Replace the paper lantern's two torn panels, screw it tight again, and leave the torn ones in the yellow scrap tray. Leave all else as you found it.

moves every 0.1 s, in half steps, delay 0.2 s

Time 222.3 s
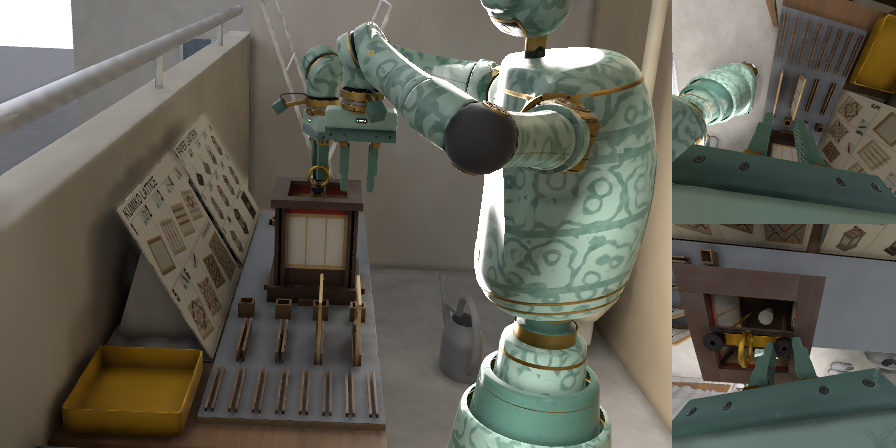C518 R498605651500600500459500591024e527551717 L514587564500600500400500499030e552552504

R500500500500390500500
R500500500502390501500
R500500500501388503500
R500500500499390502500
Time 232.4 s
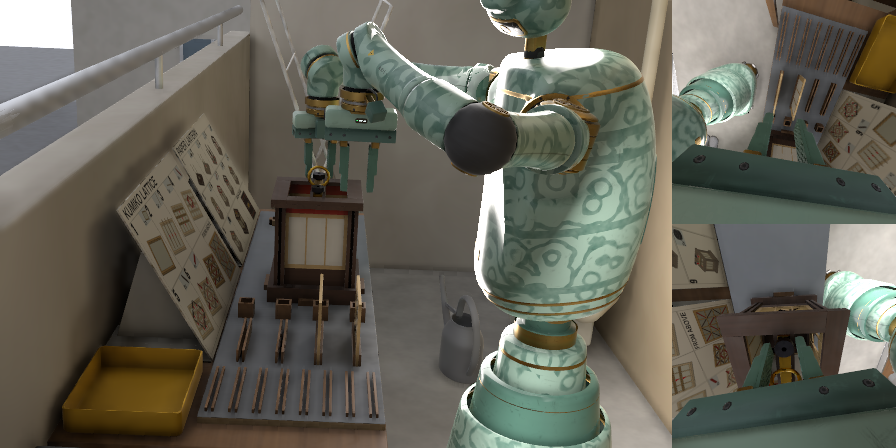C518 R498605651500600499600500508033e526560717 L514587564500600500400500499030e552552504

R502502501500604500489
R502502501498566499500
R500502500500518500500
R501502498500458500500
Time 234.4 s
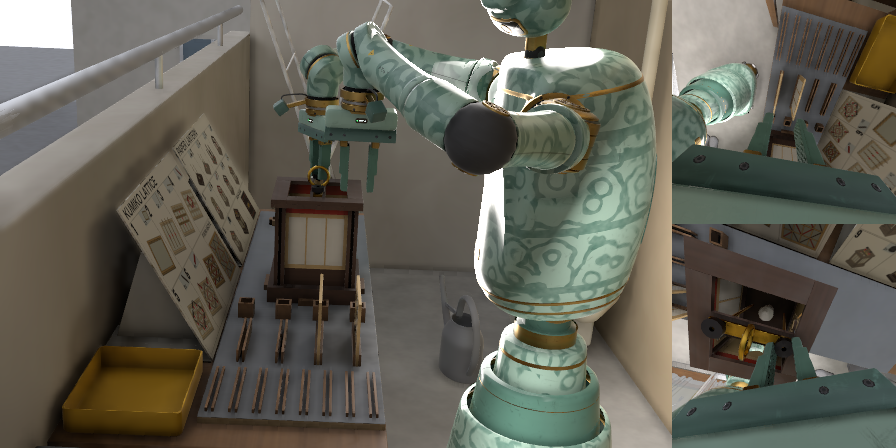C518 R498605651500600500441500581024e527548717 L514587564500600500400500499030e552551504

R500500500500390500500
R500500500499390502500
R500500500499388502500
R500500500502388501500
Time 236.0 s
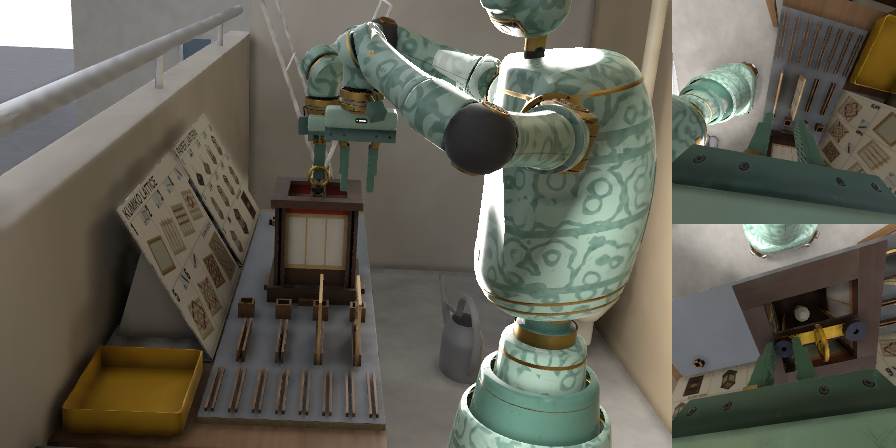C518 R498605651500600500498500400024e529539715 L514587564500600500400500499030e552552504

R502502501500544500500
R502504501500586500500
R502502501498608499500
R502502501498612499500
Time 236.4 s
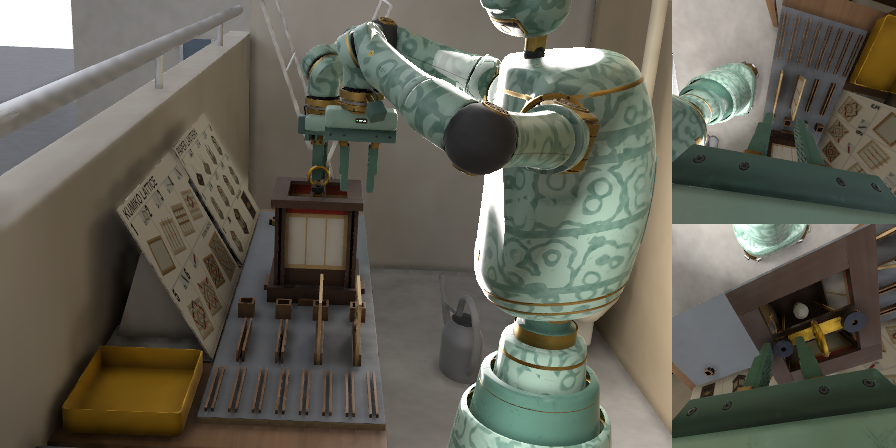C518 R498605651500600500475500403033e529540716 L514587563500600500400500499030e552552504

R502502501500610500500
R500504500500610500500
R501502498500612500500
R502500501498612499500
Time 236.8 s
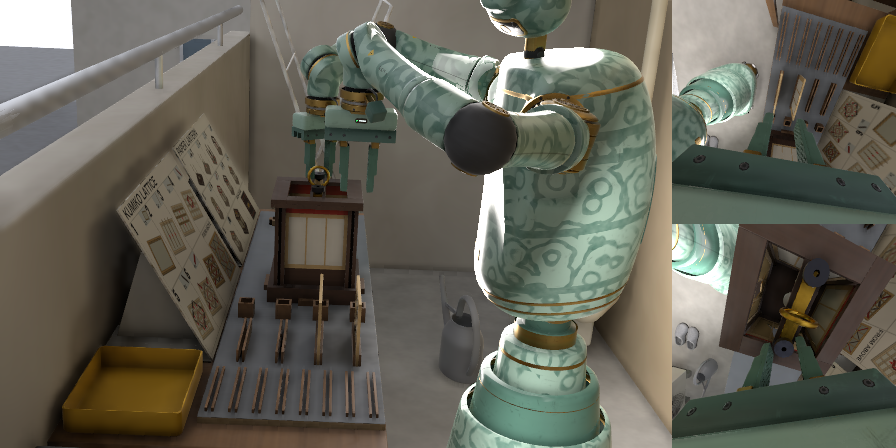C518 R498605652500600500412500453033e528542716 L514587564500600500400500499030e552552504

R502502501498612499500
R502502501500610500500e496520502
R500502500500610500500
R500502500499610502500
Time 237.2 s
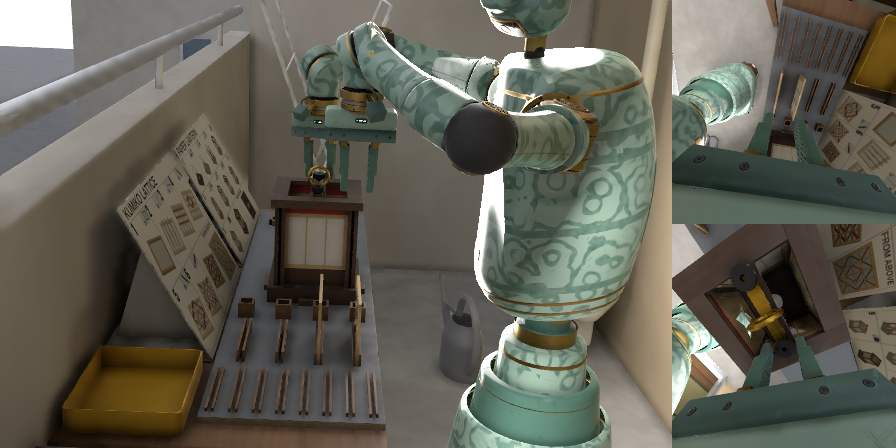C518 R498605651501600500403501524033e528545717 L514587564500600500400500499030e552552504

R502502501500610500500
R503502499500612500500
R501502498500612500500
R502502501500612500500
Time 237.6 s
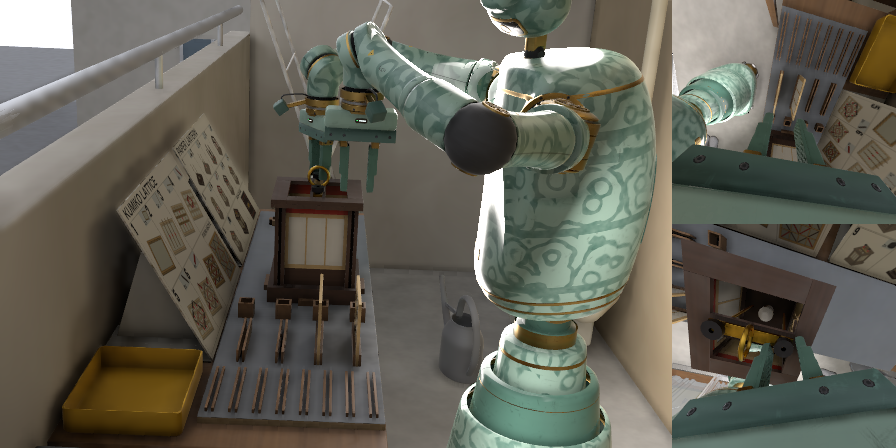C518 R498605652500600500462500592033e527549717 L514587564500600500400500499030e552552504

R502502501500610500500
R500502500498610499500
R501502498498610499500
R502502501500612500500
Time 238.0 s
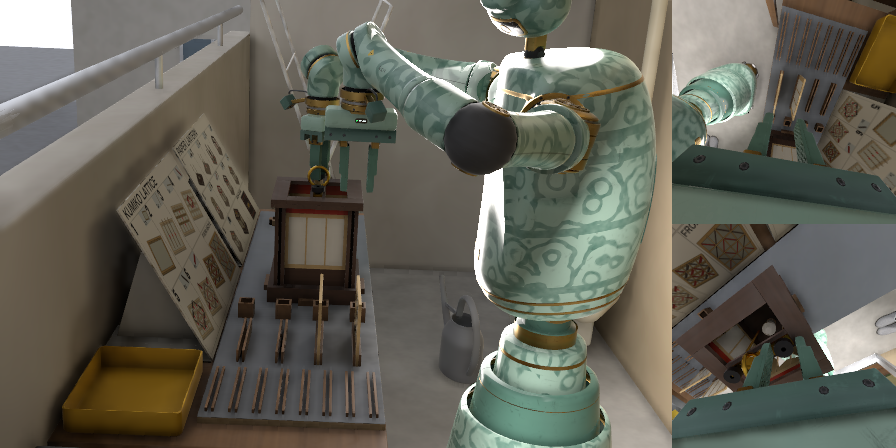C518 R498605652500600500543500590033e527553717 L514587564500600500400500499030e552552504

R503502499500612500500
R503502499500610500500
R502502501499610497500e498530496
R500502500498610499500
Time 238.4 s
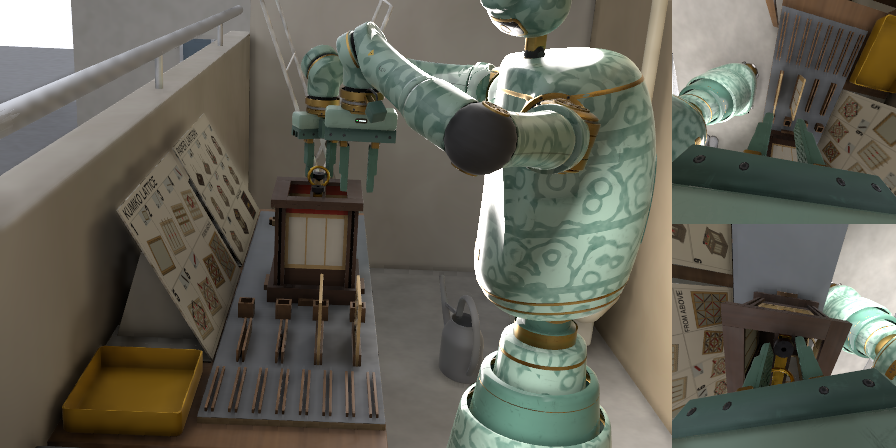C518 R498605651500600500593501538033e526558717 L514587563500600500400500499030e552552504

R500502500500610500500
R502502501501604498488
R503502499498566499500
R500502500500518500500
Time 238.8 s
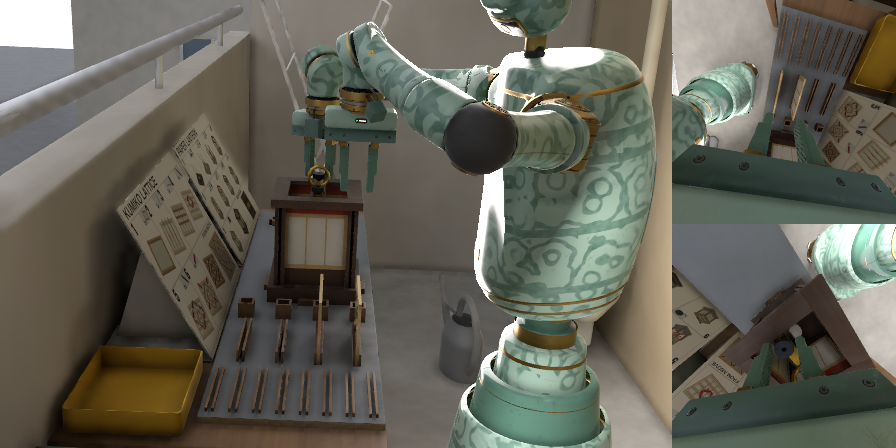C518 R498605651500600500586500448030e526564717 L514587564500600500400500499030e552551504

R500502500500460500500
R500502500500412500494
R502502501502390501500
R502502501502388501500
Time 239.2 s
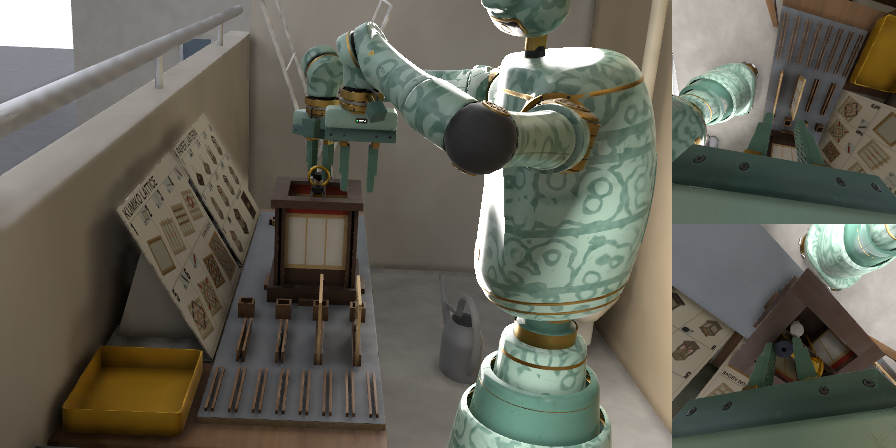C518 R498605651500600499587500451024e526565716 L514587564500600500400500499030e552551504

R502502501502390501500
R502502501500390500500
R503500499500390500500
R503500499502388501500
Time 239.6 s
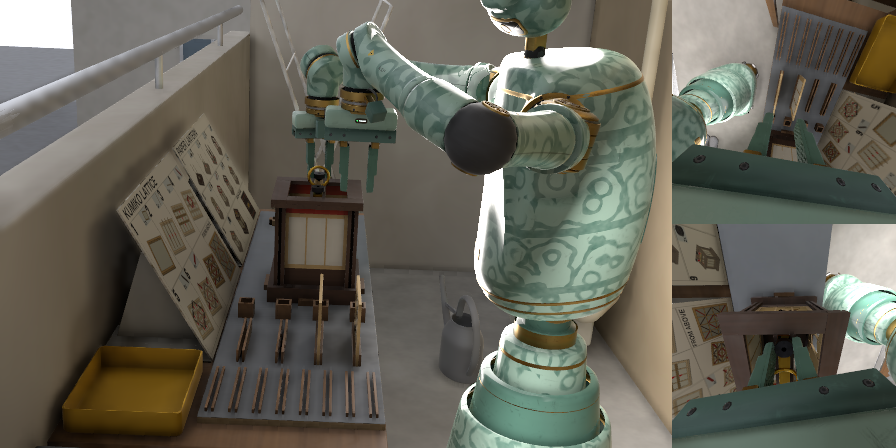C518 R498605651500600500595500531024e526559717 L514587563500600500400500499030e552551504

R502500501501388503500
R502500501500388500500
R500500500500388500500
R500500500500390500500e501488498
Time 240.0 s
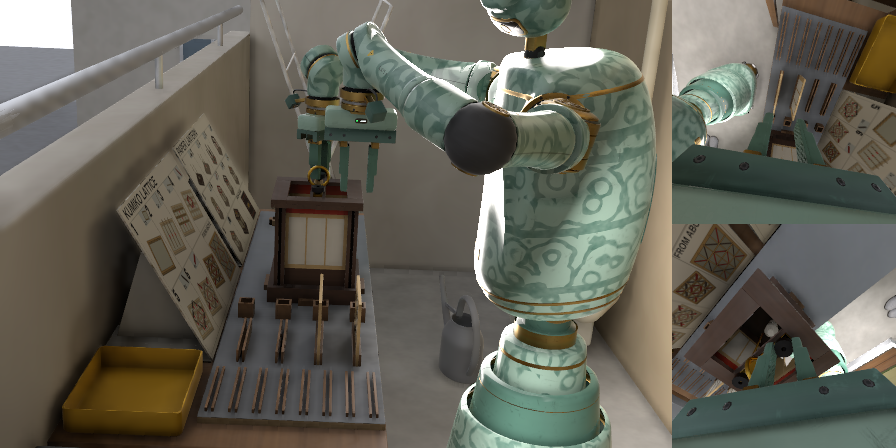C518 R498605651500600500540500592024e527553717 L514587563500600500400500499030e552551504

R500500500501390503500
R500500500501388503500
R500500500502388501500
R500500500502390501500
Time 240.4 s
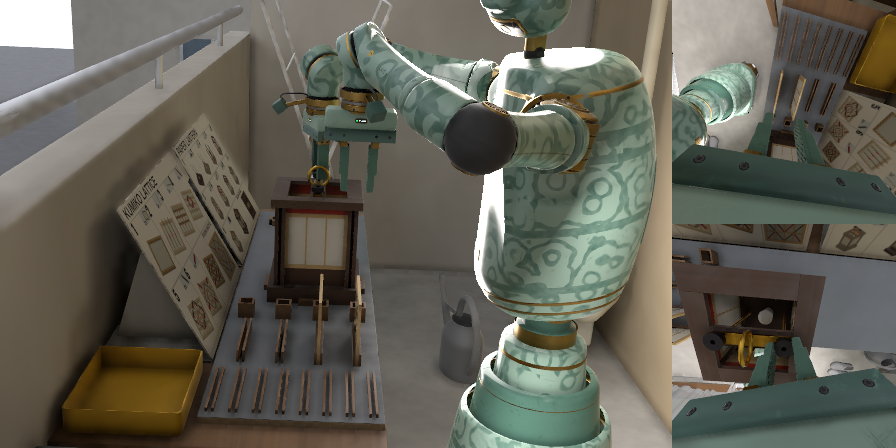C518 R498605651500600500459500591023e527550717 L514587564500600500400500499030e552552504

R500500500500388500500
R501500498500388500500
R501500498501390503500
R500500500502390501500
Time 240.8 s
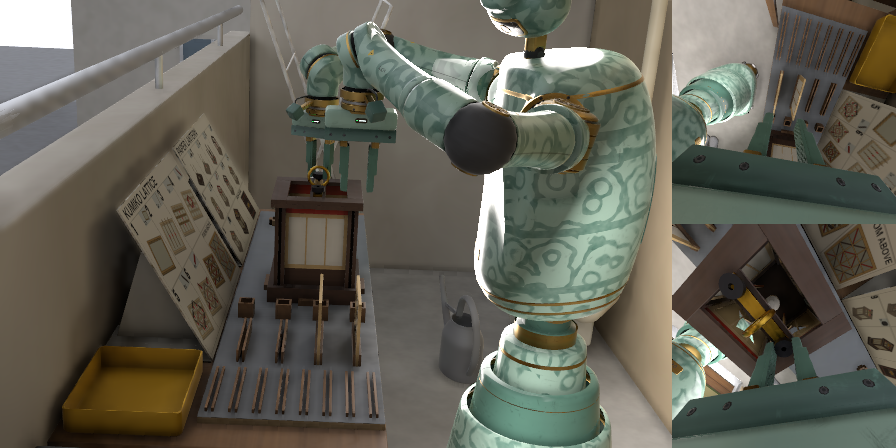C518 R498605652501600500405500531023e528546717 L514587564500600500400500499030e552552504

R500500500500388500500
R503500499500390500500
R503500499500390500500
R503500499500388500500
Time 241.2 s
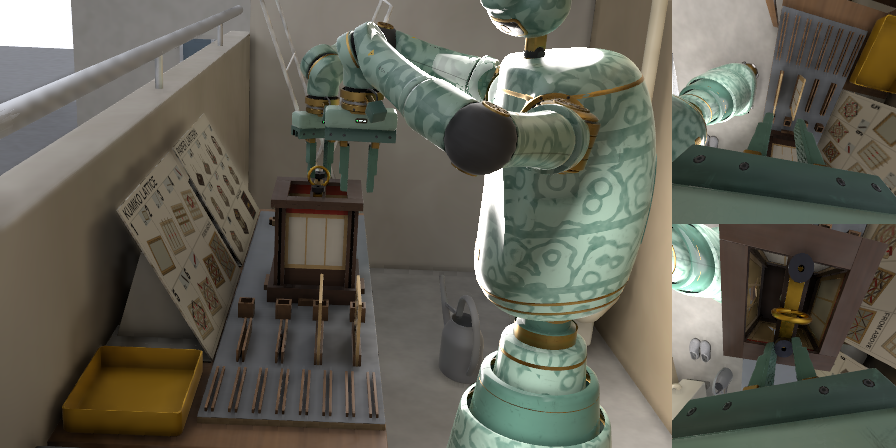C518 R498605651500600500413500450023e528542716 L514587563500600500400500499030e552552504

R501502498500388500500
R501500498502398501500
R502500501502436501500
R502502501500476500500
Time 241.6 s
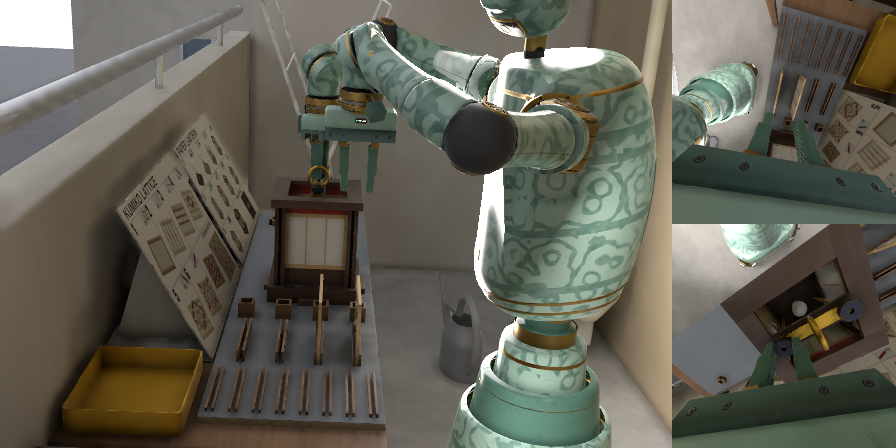C518 R498605651500600499478499402023e529540716 L514587564500600500400500499030e552552504

hold
hold
R501498498
R501496498
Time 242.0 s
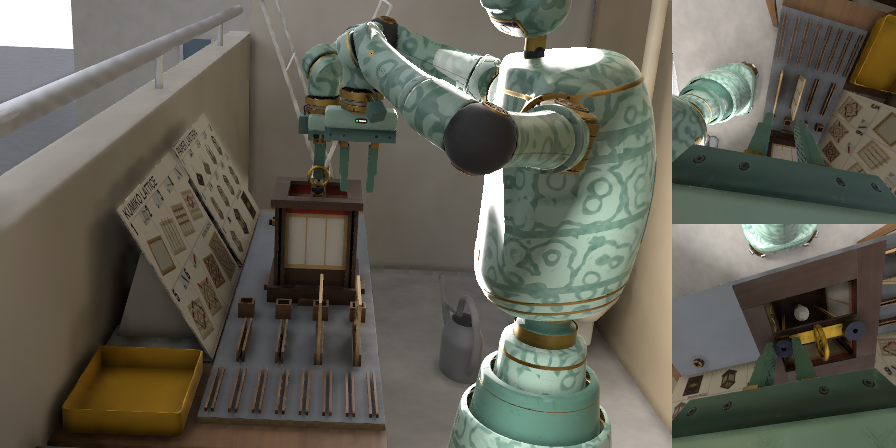C518 R498605652500600500498500400023e529539716 L514587564500600500400500499030e552552504

hold
R502500501
hold
hold
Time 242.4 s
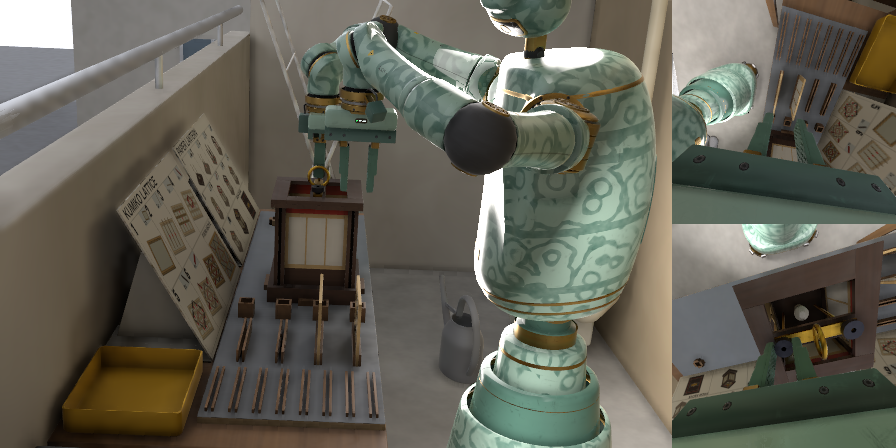C518 R498604651500600500497500400023e529538715 L514587564500600500400500499030e552552504

R500494500
R503486499500502500500
R507476500500516500500
R514472504500534500500
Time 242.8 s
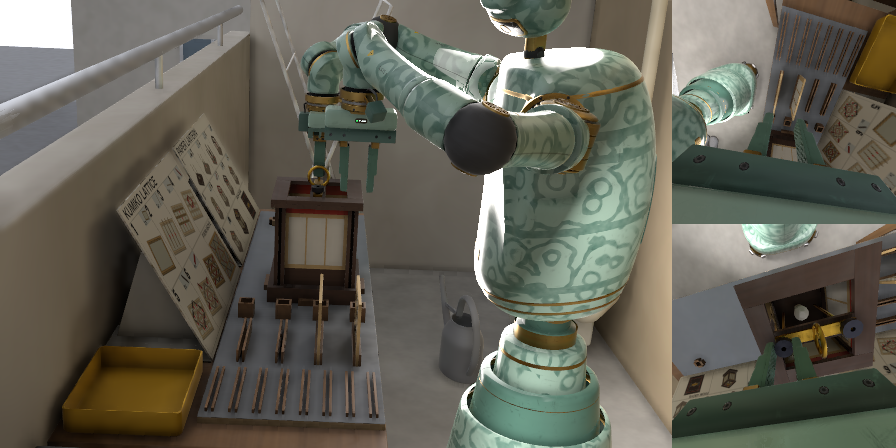C518 R498603651500600500497499400023e529538716 L514587564500600500400500499030e552552504

R524480515501558498500
R529492528501578498500
R531502548500590500500
R529510562500594500500
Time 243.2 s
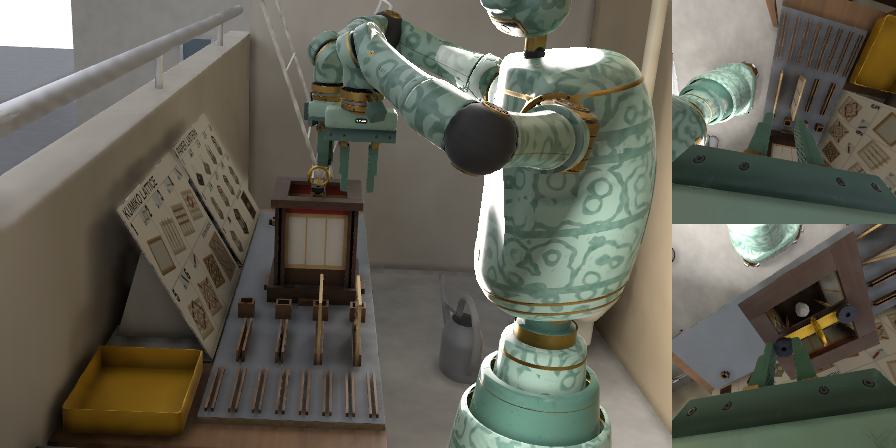C518 R501598653500600500465500406023e531536718 L514587563500600501400500499030e552552504

R529512569498596499500
R529512569500594500500
R530516567500594500500
R528522563500594500500
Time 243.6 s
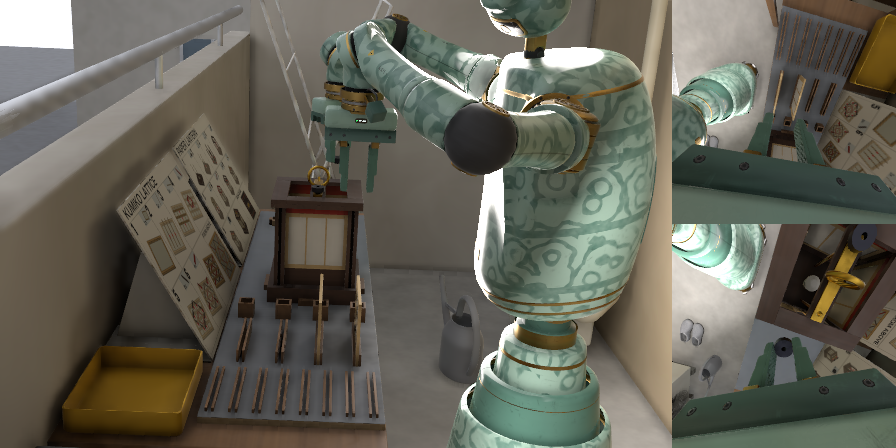C518 R508600667500600499412500452023e537538730 L514587564500600501400500499030e552552504

R526536560501596498500
R525552554501596498500
R522562547500596500500
R522566543500594500500
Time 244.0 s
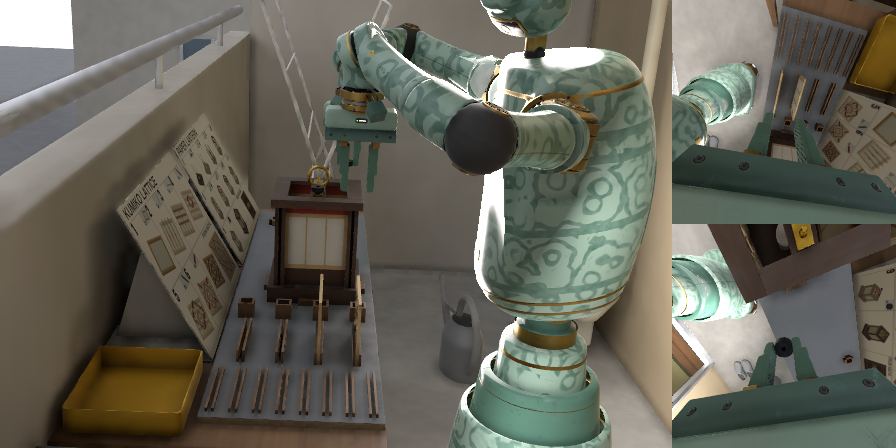C518 R514606680500600500402500521023e545544743 L514587564500600501400500499030e552552504

R519574536500590500500
R513584528500588500500
R506598516499584502500
R504606505499578502500
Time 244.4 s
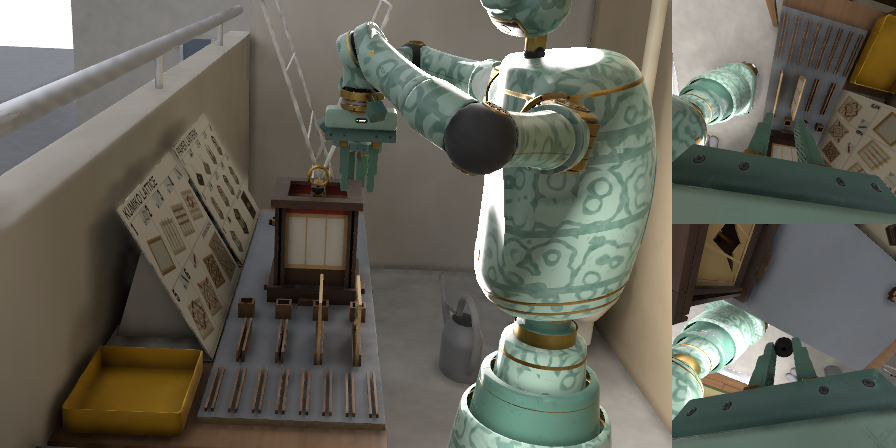C518 R518621689501600500438500579023e551554751 L514587564500600501400500499030e552552504

R502604501499566502500
R500600500499554502500
R498586499501534503500
R499570497500516500500
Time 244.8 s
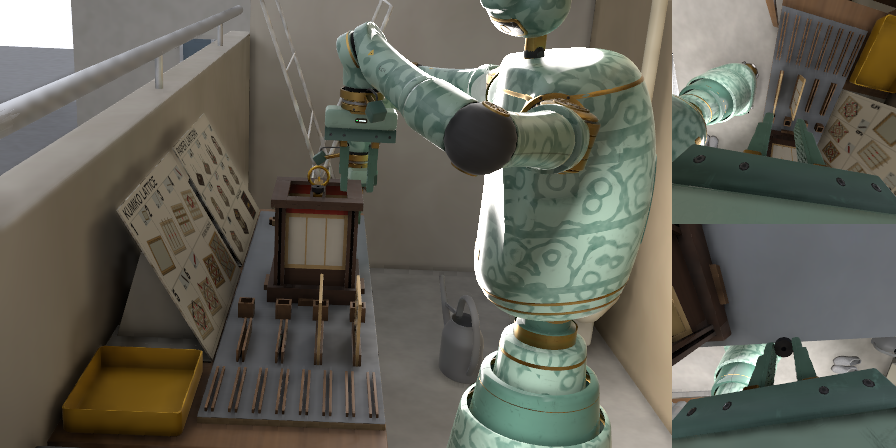C518 R519643690501600500488500599023e552568751 L514587564500600500400500499030e552552504

R501550498
R500530500
R500514500
hold
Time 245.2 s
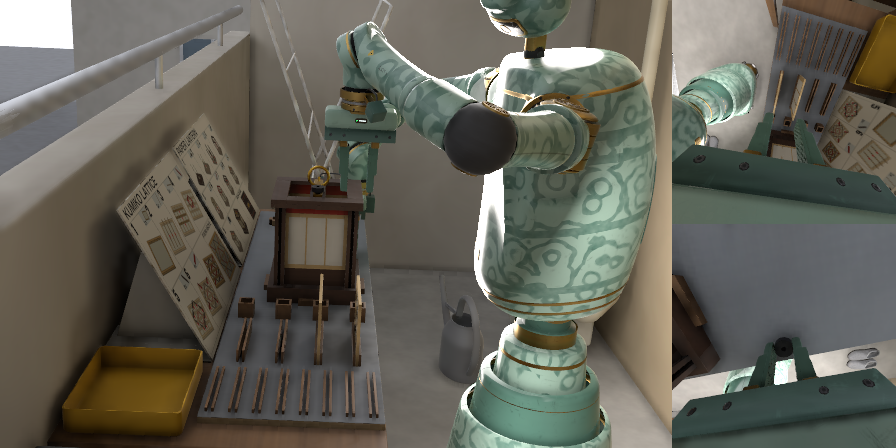C518 R519656690501600500500500600023e551576749 L514587564500600500400500499030e552552504

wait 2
R500502500
R500506500
R501510498
R501512498
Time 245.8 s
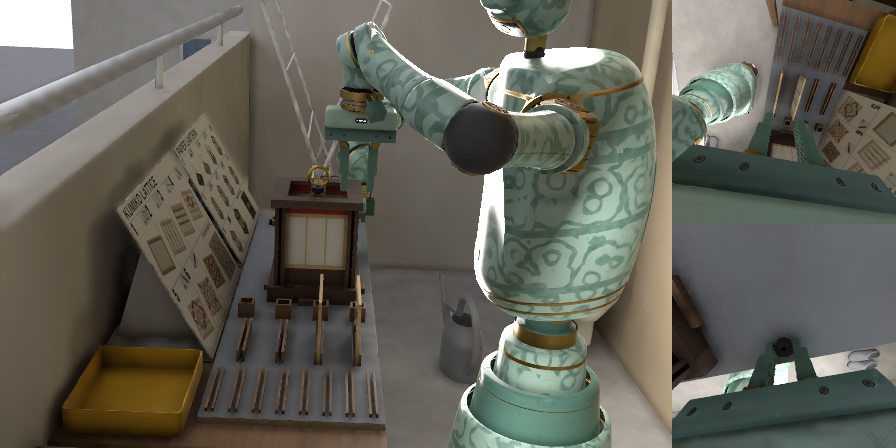C518 R519657690501600500500500600023e551577749 L514587564500600500400500499030e552552504

R500512500
R500510500
R502510501
R500502500
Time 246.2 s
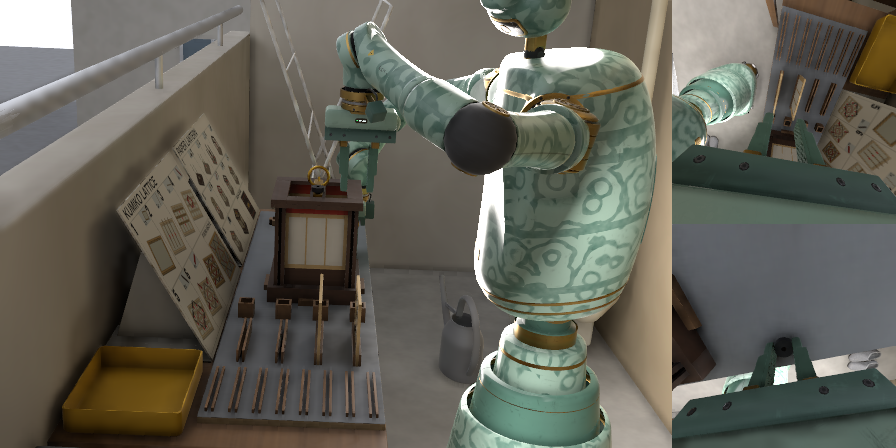C518 R519659690501600500500500600023e551578748 L514587564500600500400500499030e552552504

hold
hold
hold
hold
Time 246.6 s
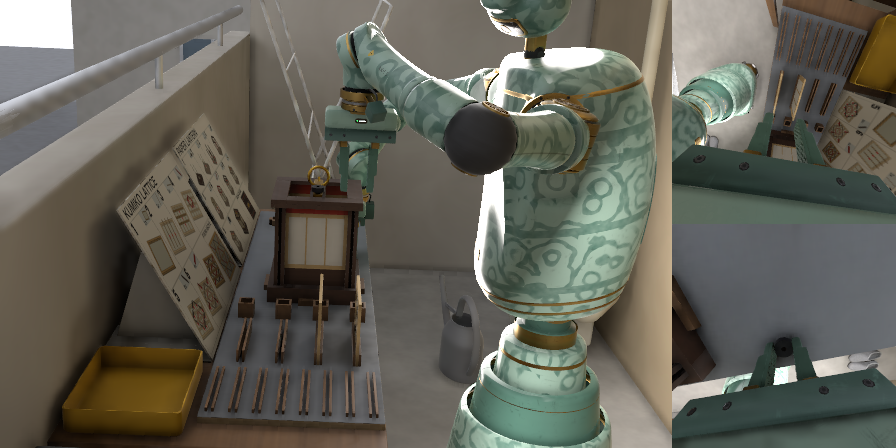C518 R519659690501600500500500600023e551578748 L514587564500600500400500499030e552552504

hold
R500502500500500500513
hold
hold
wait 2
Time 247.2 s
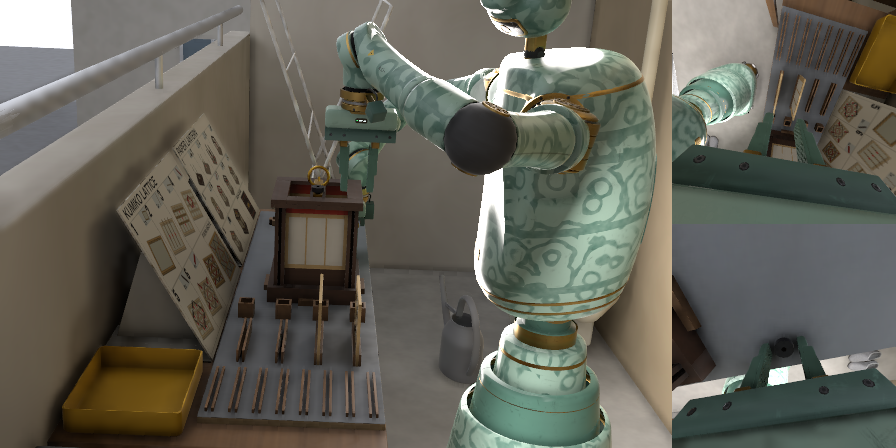C518 R519659690501600500500500600036e550578748 L514587564500600500400500499030e552552504

hold
hold
R502502501
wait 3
R502488501501500503500
R502470501501502503500
R501442498500512500500
R501418498500524500500
R503404499500538500500
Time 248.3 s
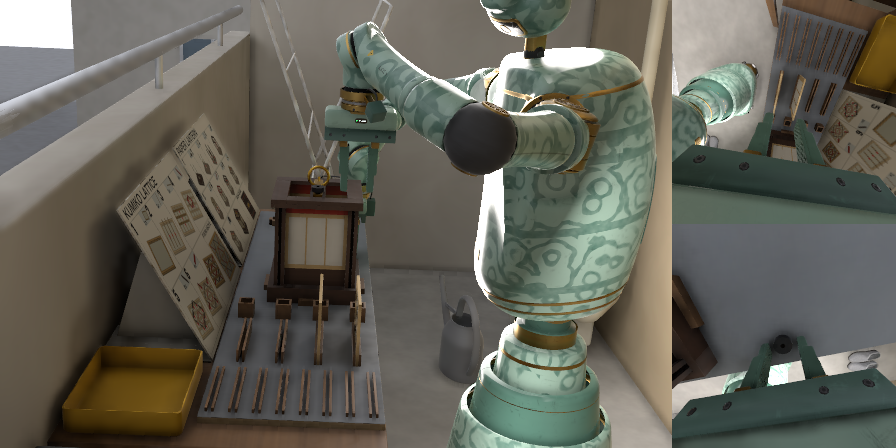C518 R519656690499600500500500600036e551577749 L514587564500600500400500499030e552552504

R502396501500552500500
R502394501500562500500
R503396499499564497500
R502398494499564497500
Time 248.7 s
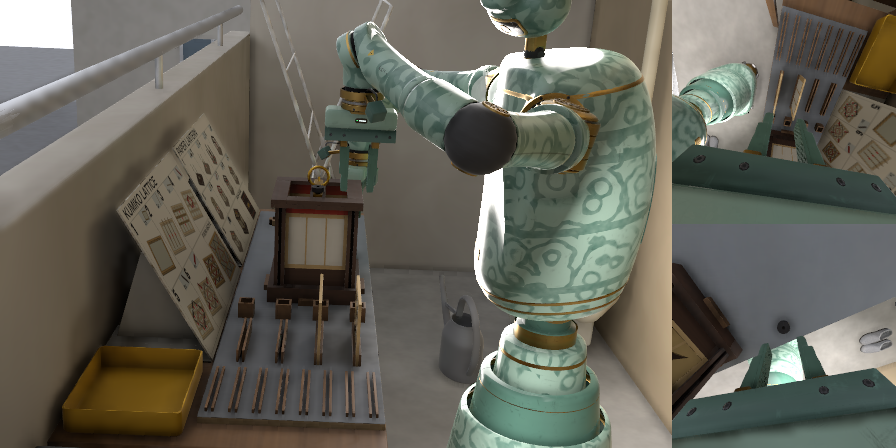C518 R519636690499600500527500596036e553569752 L514587564500600500400500499030e552552504

R497400486498564499500
R489408469500564500500e469458475
R481418452499564497500e454458461
R474424438499562497500
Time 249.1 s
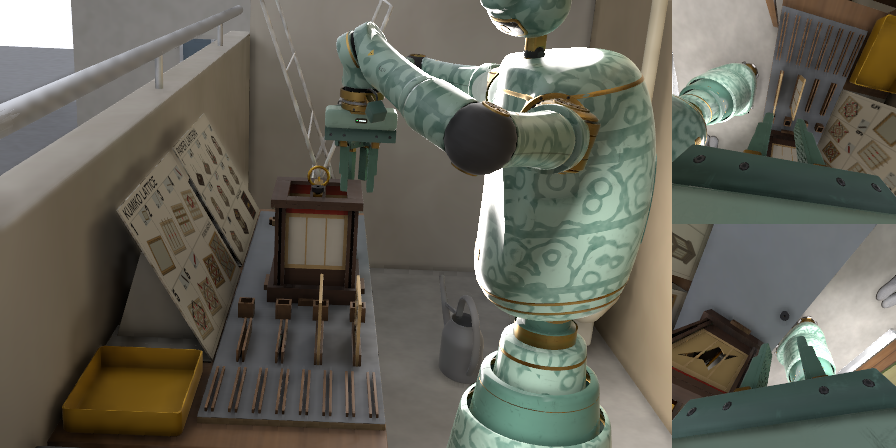C518 R518613689499600500568501573036e553561752 L514587564500600500400500499030e552552504

R470430428499562497500
R469440423500560500500
R472452418500556500500
R472470411500552500500
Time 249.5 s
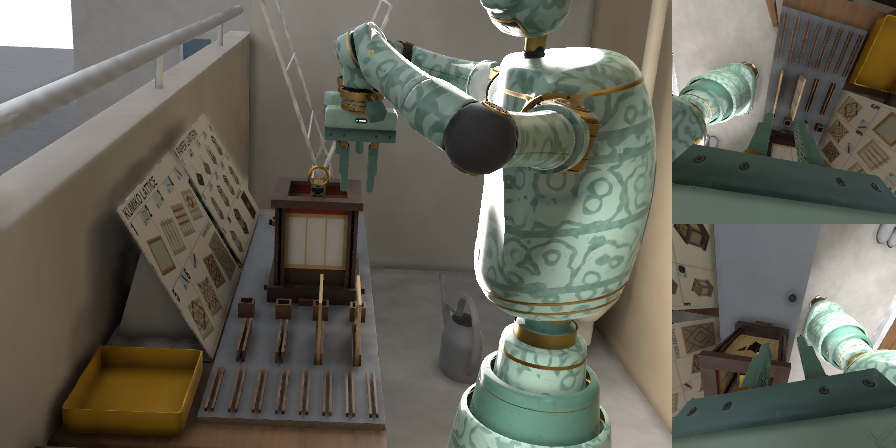C518 R513596676500600501594499533036e541553741 L514587564500600500400500499030e552551504

R472486403499548502500
R473496399499546502500
R475500398497546501500
R474504400497544501500
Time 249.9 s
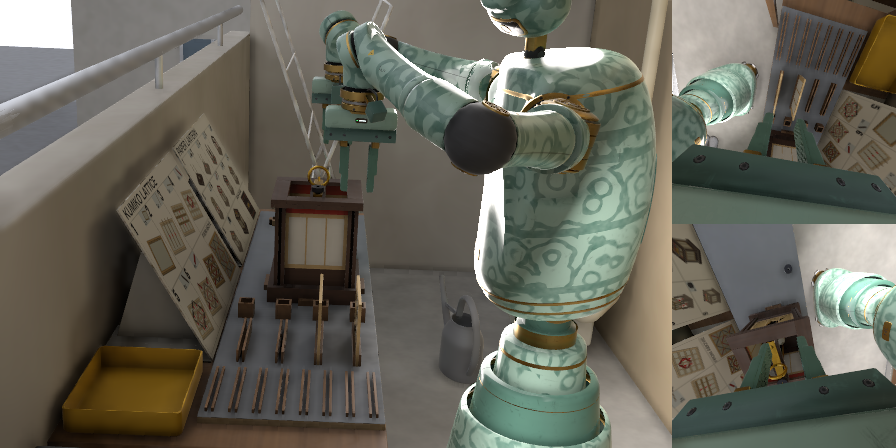C518 R506589657500600501600500494036e529549722 L514587564500600500400500499030e552551504

R475504405499542502500
R481508426499532502500
R488512449499522502500
R493512474499512502500
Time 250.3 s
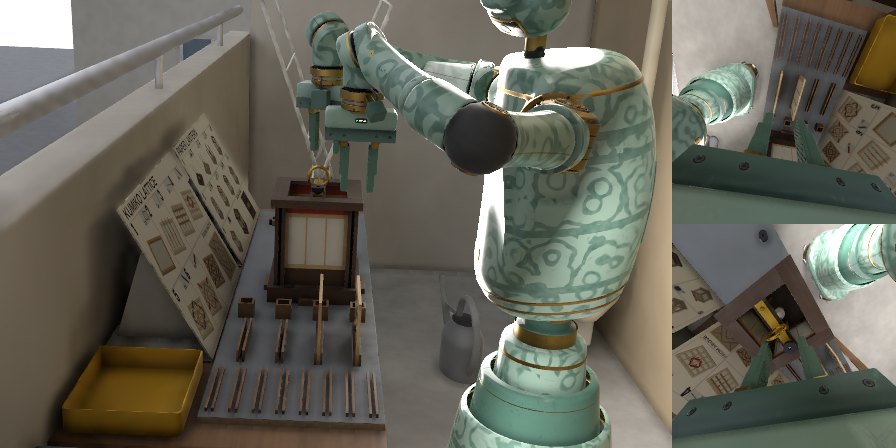C518 R500588636501600501592500461036e523550701 L514587563500600500400500499030e552551504

R497508491
hold
hold
hold
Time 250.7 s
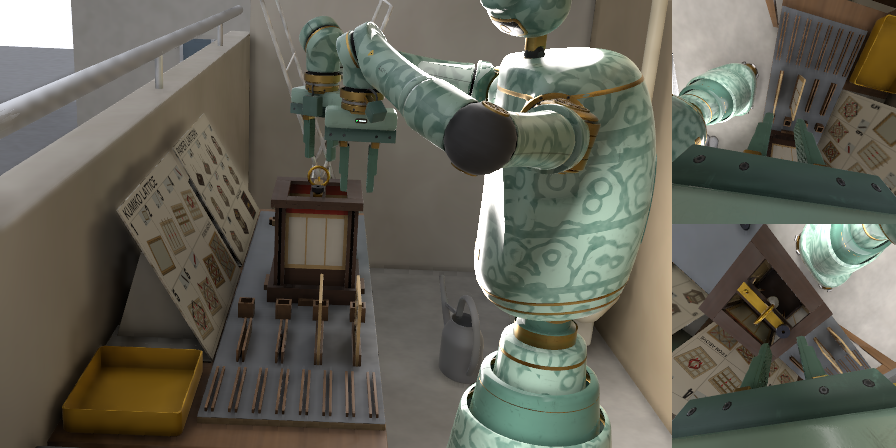C518 R498590628501600501587500451036e522551694 L514587564500600500400500499030e552551504

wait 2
R502510501500504500500
R502518501498506499500
R499528502498508499500
R499536502500512500500
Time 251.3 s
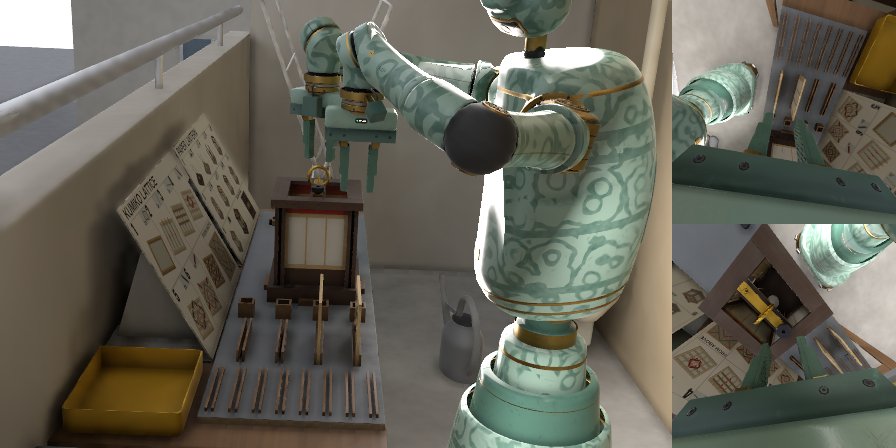C518 R498591628500600501587500450036e522552694 L514587563500600500400500499030e552551504

R500544500500510500500
R500544500500506500500
R502540501
R502534501
